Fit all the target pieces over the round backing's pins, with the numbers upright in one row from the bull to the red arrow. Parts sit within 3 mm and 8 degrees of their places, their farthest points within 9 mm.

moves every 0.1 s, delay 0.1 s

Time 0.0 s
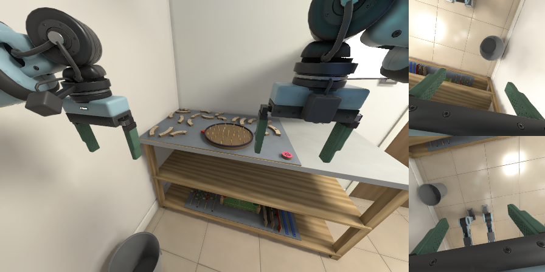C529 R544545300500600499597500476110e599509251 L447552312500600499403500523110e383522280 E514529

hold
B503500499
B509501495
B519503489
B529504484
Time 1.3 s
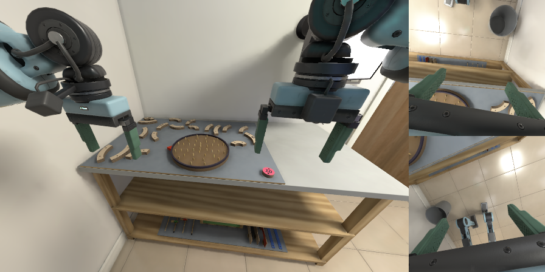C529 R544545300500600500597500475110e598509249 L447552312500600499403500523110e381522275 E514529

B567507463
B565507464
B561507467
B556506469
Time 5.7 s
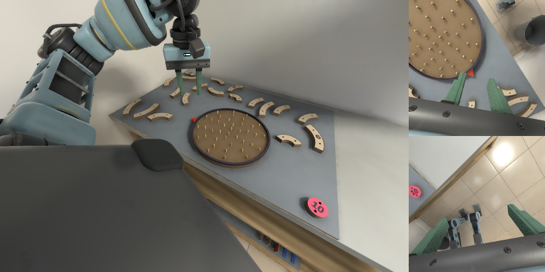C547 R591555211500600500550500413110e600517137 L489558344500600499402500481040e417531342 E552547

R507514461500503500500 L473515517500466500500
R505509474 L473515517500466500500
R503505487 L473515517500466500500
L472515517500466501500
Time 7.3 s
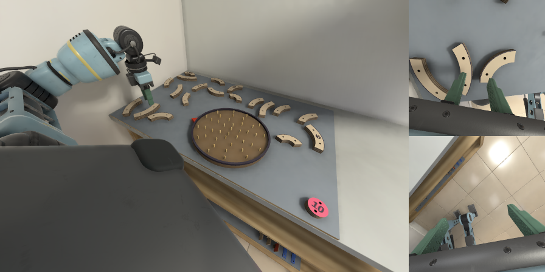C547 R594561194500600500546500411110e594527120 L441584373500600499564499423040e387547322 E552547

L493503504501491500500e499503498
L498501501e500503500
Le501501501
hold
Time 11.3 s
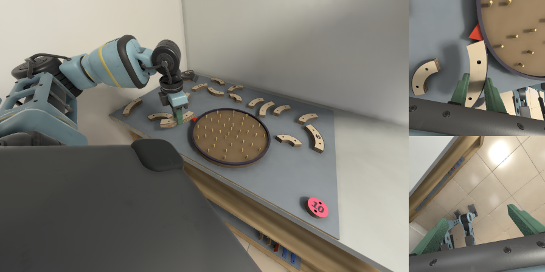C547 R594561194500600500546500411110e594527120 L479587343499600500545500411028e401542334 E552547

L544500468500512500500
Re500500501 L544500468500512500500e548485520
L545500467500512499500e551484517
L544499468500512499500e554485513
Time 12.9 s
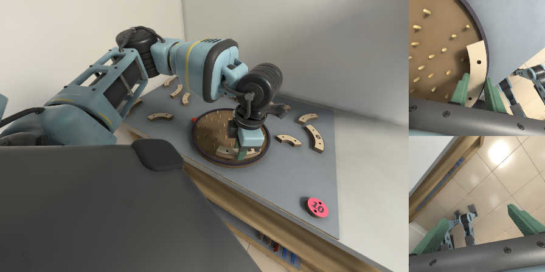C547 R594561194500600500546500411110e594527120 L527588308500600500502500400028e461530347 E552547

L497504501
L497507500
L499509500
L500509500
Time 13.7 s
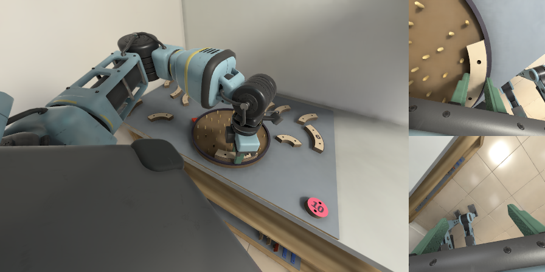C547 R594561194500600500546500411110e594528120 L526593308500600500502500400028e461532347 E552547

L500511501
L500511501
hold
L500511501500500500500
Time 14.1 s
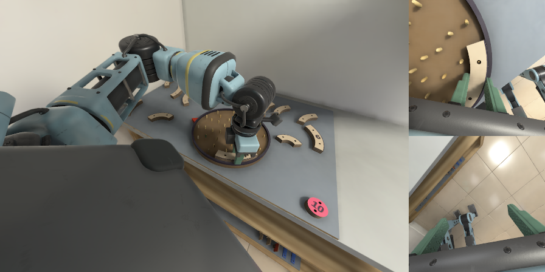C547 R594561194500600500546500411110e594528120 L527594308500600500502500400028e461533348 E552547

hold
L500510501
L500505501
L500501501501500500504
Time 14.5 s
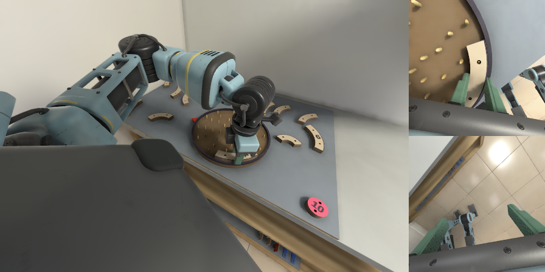C547 R594561194500600500546500411110e594528120 L526594308500600499502499400028e461533348 E552547

L500499501
hold
hold
L500499500
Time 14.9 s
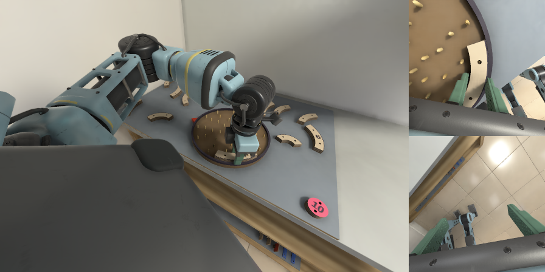C547 R594561194500600500546500411110e594527120 L526594308500600500502500400032e460533347 E552547

L500493500
L500487500
L500489500
hold
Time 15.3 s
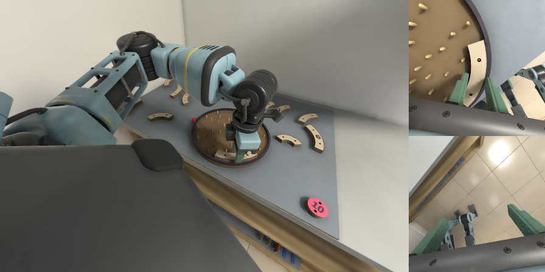C547 R594561194500600500546500411110e594527120 L526590308500600500502500400032e460532347 E552547

L500500500
L500501500500500500481
hold
L500500500
hold
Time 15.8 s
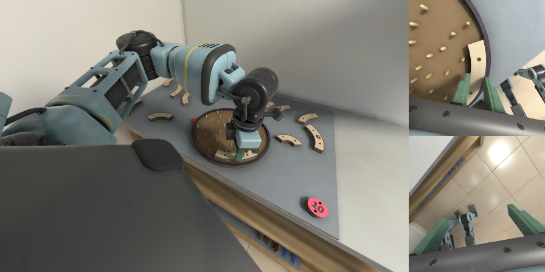C547 R594561194500600500546500411110e594527120 L526590308500600500502500400017e460532347 E552547

L500500500
L500504500e500498500
L500508500
L500510500
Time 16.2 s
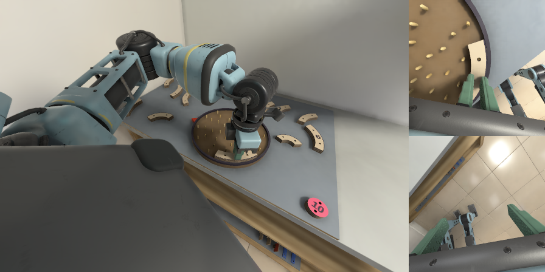C547 R594561194500600500546500411110e594527120 L526591308500600500502500400013e460531347 E552547

L500511500
L500511500
hold
hold
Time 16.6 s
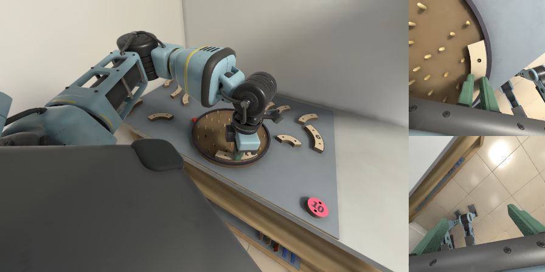C547 R594561194500600500546500411110e594528120 L527592308501600500501500400013e461532347 E552547

L500503500
L500496500
L501489499500499500500
L504485496500498500540
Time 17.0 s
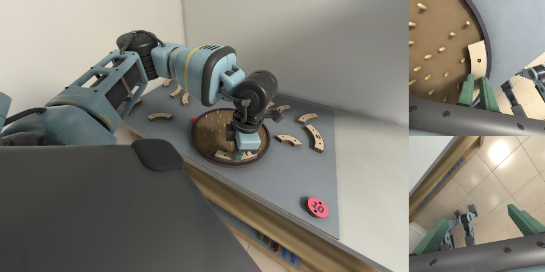C547 R594561193499600500546500411110e594527120 L526591308500600500502500400013e460531347 E552547

L516490487500494500540
L529497478500489500539e537492491
L538500472500485500500e547491486
L542500469500482500500
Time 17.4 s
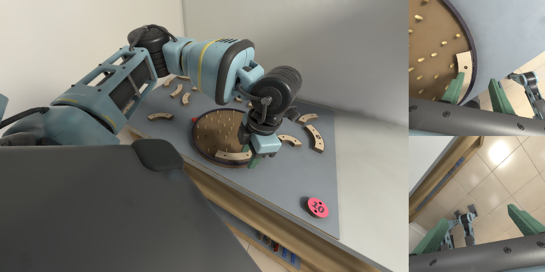C547 R594561194500600500546500411110e594527120 L535587301500600500514500401053e469529345 E552547

L543500467500482500500
L544500466500482499500
L544501466500482499500
L543501467499483500500
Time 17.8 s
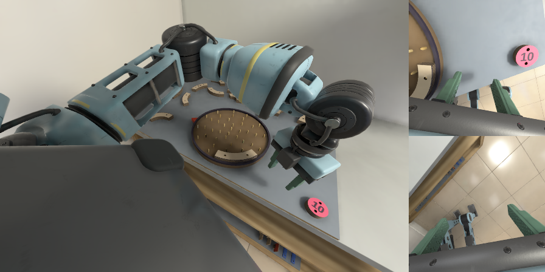C547 R594561194500600500546500411110e594527120 L554587287500600500540500408056e491527335 E552547

L543501468499483500500e541498466
L540502470500484499500
L529501478500488499500
L516501488500493500500
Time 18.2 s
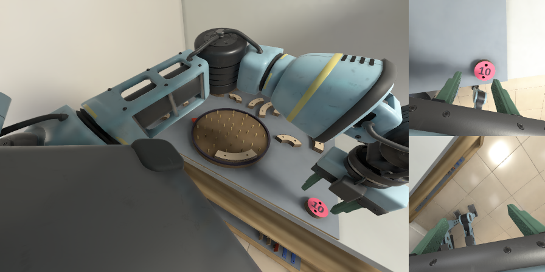C547 R594561194500600500546500411110e594527120 L572588273500600500561500421056e509527321 E552547

L507500496
hold
hold
L498505502500501499500
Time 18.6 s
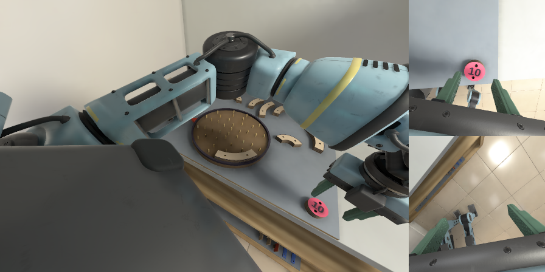C547 R594561194500600500546500411110e594527120 L575588271499600500565500424056e513527316 E552547

L497510503500502499500
L498513502
L499515501
L499518500
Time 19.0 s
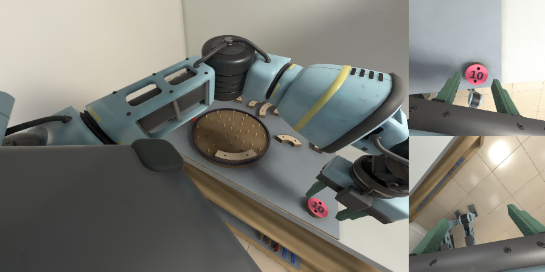C547 R594561194500600500546500411110e594527120 L574592272500600500563500423056e512529317 E552547

L499519500
L500513500
L500506500500500500486
L500502500
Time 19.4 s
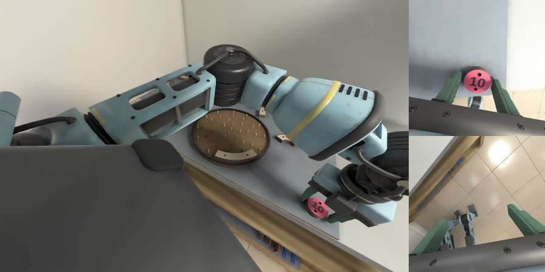C547 R594561194500600500546500411110e594527120 L573599272500600500563500422056e513533318 E552547

hold
hold
L500499500
L500493500
L500485500
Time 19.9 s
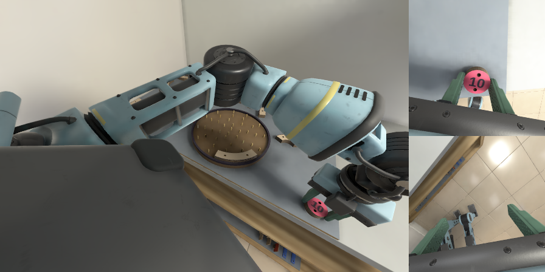C547 R594561194500600500546500411110e594527120 L573599272500600500563500423044e513533318 E552547

L500474500
L499469501500502500500
L497478505500506500500
L493492511500512500500
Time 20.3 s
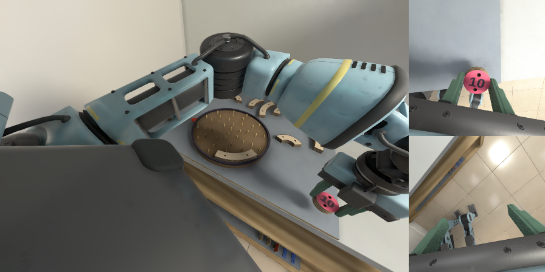C547 R594561194500600500546500411110e594527120 L573588273501600500561499421044e512528318 E552547

L487498519500522501500
L482499525500530500500
L479500528500533500500
L479500529501534500500e474500522
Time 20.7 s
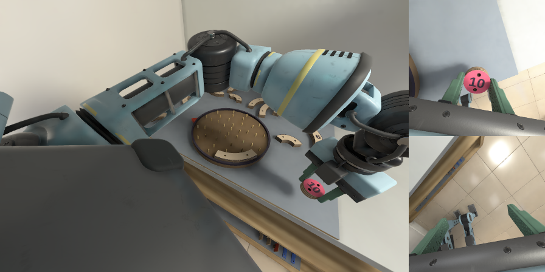C547 R594561194499600500546500411110e594527120 L567587281500600500530499404044e506528324 E552547

L479500529501534500500e474499520
L479500530500535500500
L479501530500535501500
L479500529500535500500
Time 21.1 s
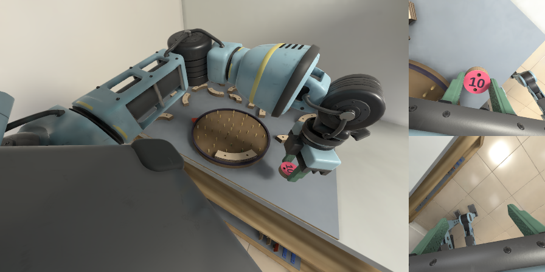C547 R594561194499600500546500411110e594528120 L558587294500600500478500402044e494529334 E552547

L479500528500535500500
L480500529500534500500
L480500530501535500500
L479500529501535500500e471501511
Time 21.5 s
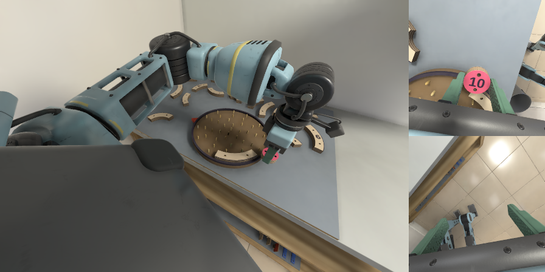C547 R594561194499600500546500411110e594528120 L549587307500600500432500426044e482532341 E552547

L479500529500534500500
L479500529500534500500
L480500529501535500500
L480500529501535501500
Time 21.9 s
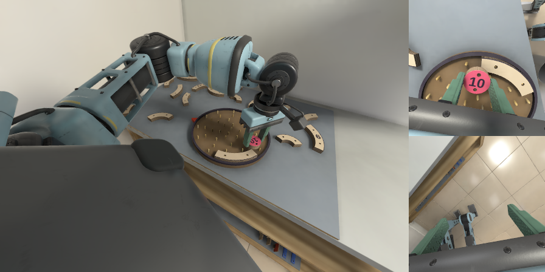C547 R594561194500600500546500411110e594527120 L539587320501600500405500470044e469533346 E552547

L479501529500535501500
L479502528500534500500e474501503
Re501502501 L480503527500533500500
L482504525501531500500
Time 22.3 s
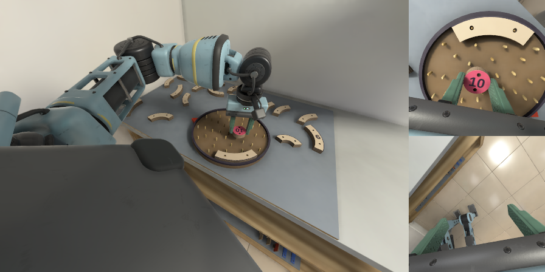C547 R595562194500600500546500411110e594528120 L530588332500600500402500521044e457535348 E552547

L487504518501522500500
L494501510500512500500
L498501504
hold
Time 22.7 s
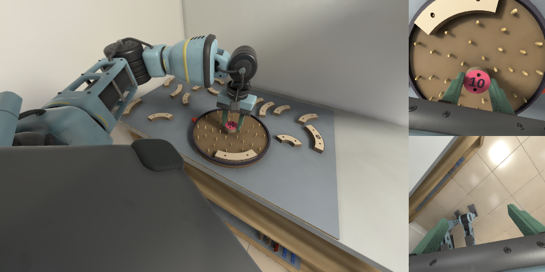C547 R594561194500600500546500411110e594528120 L526589339500600500412500548044e450536348 E552547

hold
L499502501500501500500
L499503501
L500505501
L500507500
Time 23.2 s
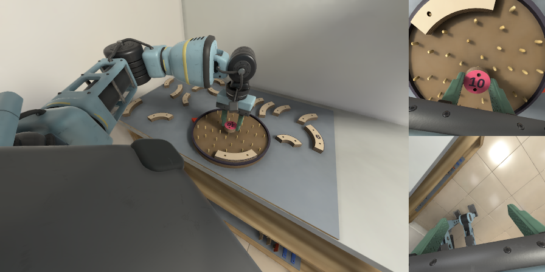C547 R594561194500600500546500411110e594528120 L525589340500600500413500548044e449537348 E552547

L500508500
L500509500
L500510500
L500511500
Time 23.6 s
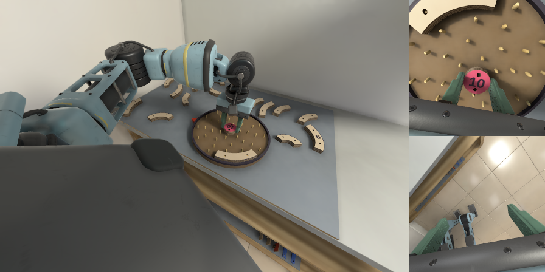C547 R594561194500600500546500411110e594528120 L525592340500600500413500548044e449538349 E552547

L500511500
L500510500
hold
hold
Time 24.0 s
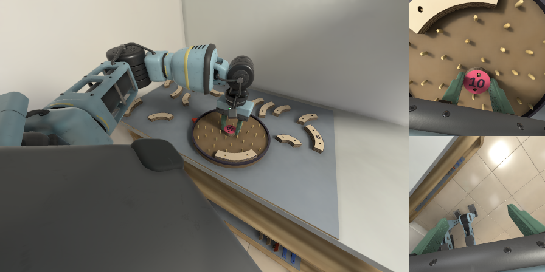C547 R594561194500600500546500411110e594528120 L526595340500600500412500548044e450539349 E552547

L500505500
L499500500500500500504
hold
L500497500
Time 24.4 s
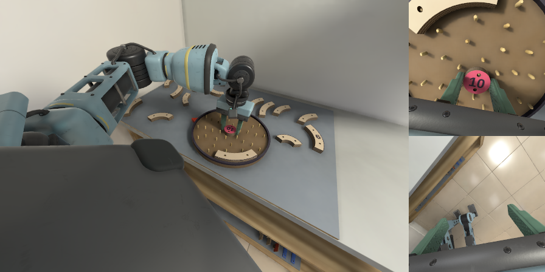C547 R594561194499600500546500411110e594528120 L525595340499600500413499549048e450539348 E552547

L500492500e498494500
L500486500e498492500
L500484501e499493499
Re499496499 L498485504500499500491
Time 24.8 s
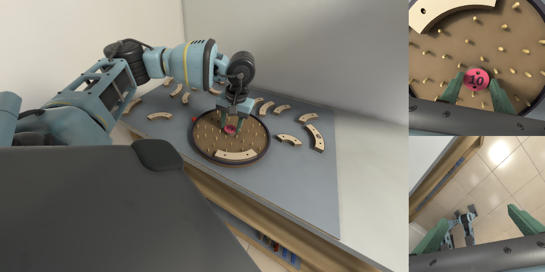C547 R594560193500600500546500411110e594528120 L525590339500600500413500548048e449536348 E552547

L491492513500497500500
L481499523499495500500e480501500
L475498534500493499500e474499498
L469500540500492500500e470502497
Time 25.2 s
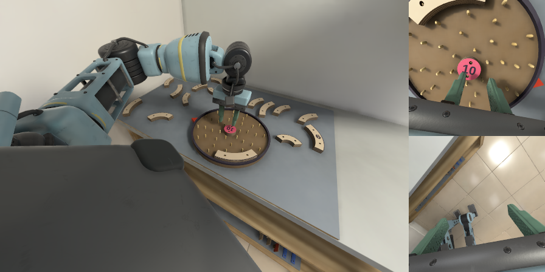C547 R594560193499600500546500411110e594528120 L521587345500600500411500545039e444535348 E552547

L467500543500492500500e471501496
L466502544500491501500
L468500544500491500500
L467500544501491500500
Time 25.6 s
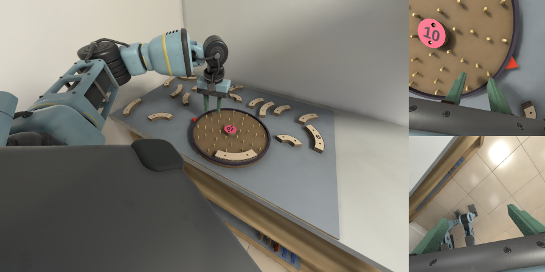C547 R594561193499600500546500411110e594528120 L507587363500600500406500533039e433537347 E552547

L466500543501491500500
L467500543500491500500
L468500543500491500500
L468501543501491501500
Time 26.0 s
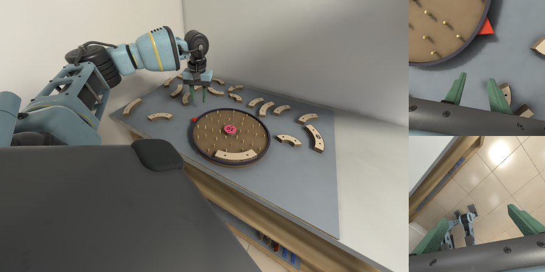C547 R594561193500600500546500411110e594528120 L493587383501600499402501520039e426539345 E552547

L469501541501492501500e501496501
L473502536500493500500
L482501524501495500500
L491501512
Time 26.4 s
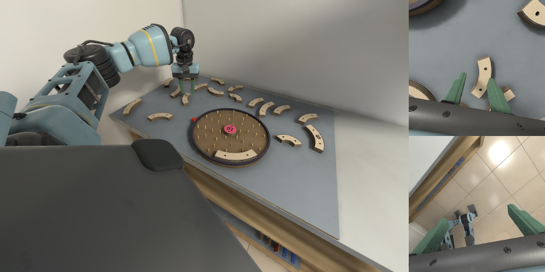C547 R594561194500600500546500411110e594528120 L479588400500600499400500507039e426538345 E552547

L497500505501499500500
hold
hold
L500500500
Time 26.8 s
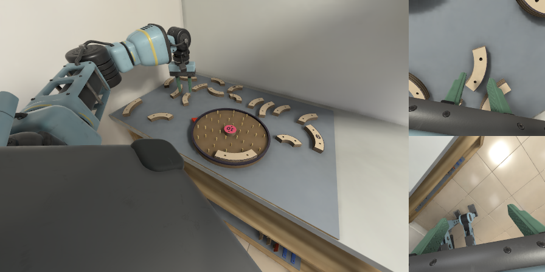C547 R594561194500600500546500411110e594528120 L477588403500600500400500505039e427538346 E552547

hold
L498504499
L496509498
L496513498
L498515499
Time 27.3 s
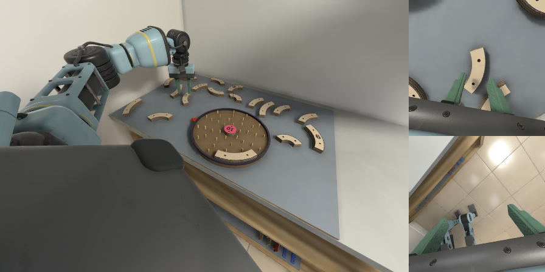C547 R594561194500600500546500411110e594528120 L476591403500600500400500505039e425539345 E552547

L500518499
L500519500
L500514500
L500507500
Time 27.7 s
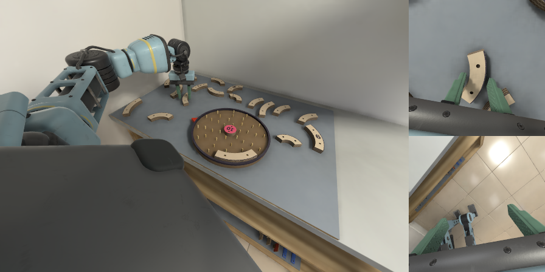C547 R594561194500600500546500411110e594528120 L475598403500600500400500505039e425541345 E552547

hold
hold
L500500500500500500486
hold
hold
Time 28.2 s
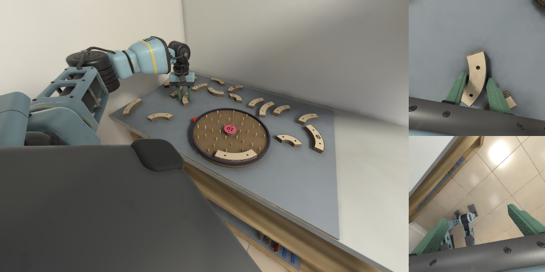C547 R594561194500600500546500411110e594528120 L475599403500600500400500505031e425541345 E552547

hold
L500499500
L500493500
L500484500
L500474500
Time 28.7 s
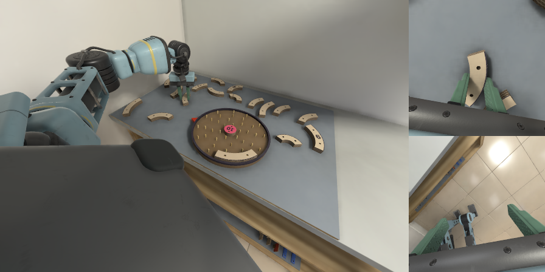C547 R594561194500600500546500411110e594528120 L475598403500600500400500505028e425541345 E552547

L501469498500499500500
L504477489500497500500
L509490477499495500500
L514498464499492500500
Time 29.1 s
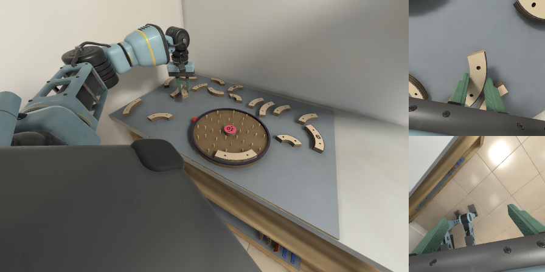C547 R594561194500600500546500411110e594528120 L476587401500600500400500503028e424539345 E552547

L518500453500490500500
L519500449500489500500
L520500448499488500500
L520501448499488500500e496498499
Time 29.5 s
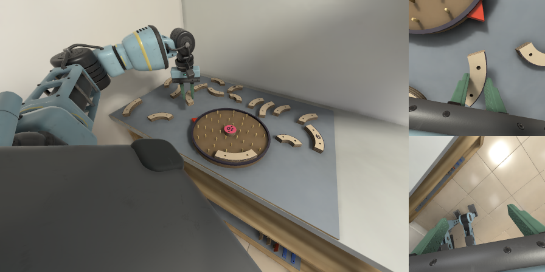C547 R594561194500600500546500411110e594528120 L483586382500600501401500489028e418540343 E552547

L520501449499488500500e500497501
L520501449499489500500e503497502
L520501448499489500500
L520500448499488500500
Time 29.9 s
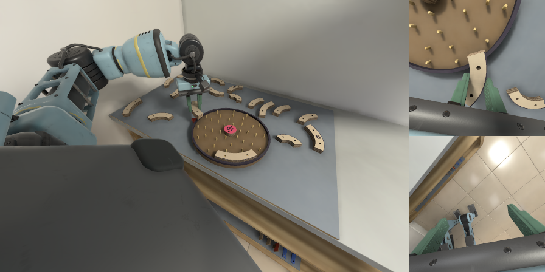C547 R594561193499600499546500411110e594528120 L492587360500600500404500472028e418539343 E552547

L520502448499488500500
L520504450499489499500
L519505453499490499500
L513504465499492500500e520496505
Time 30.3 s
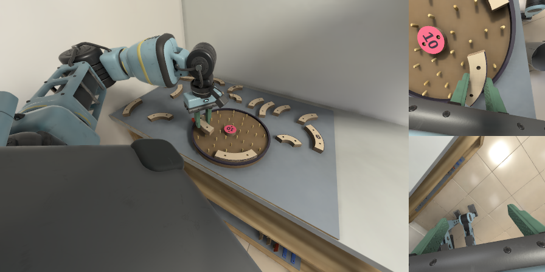C547 R594561194500600500546500411110e594528120 L500587338500600500410500456028e424538345 E552547

L508502479500495500500e514495503
L504501491
L501500497499499500500
hold
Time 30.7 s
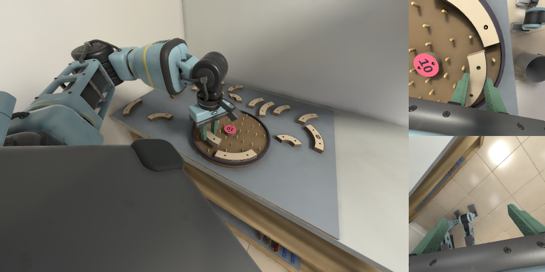C547 R594561194499600500546500411110e594528120 L505589327500600501414500448028e431537346 E552547

hold
L500502500
L501503500
L501505500
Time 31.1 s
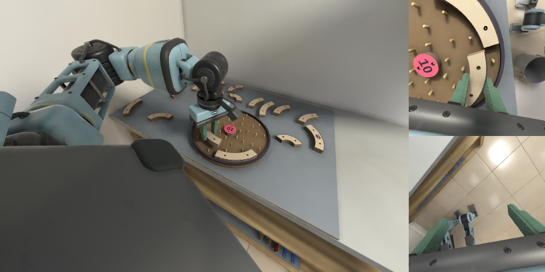C547 R594561194500600500546500411110e594528120 L505589327500600500415500448028e431537346 E552547

L500507501
L500508500
L500509500
L500510500
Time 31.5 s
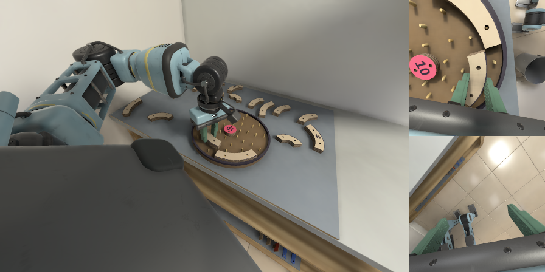C547 R594561194500600500546500411110e594528120 L505591327500600500415500448028e431538347 E552547

L500511500
L500512500
L500511500
L500510500
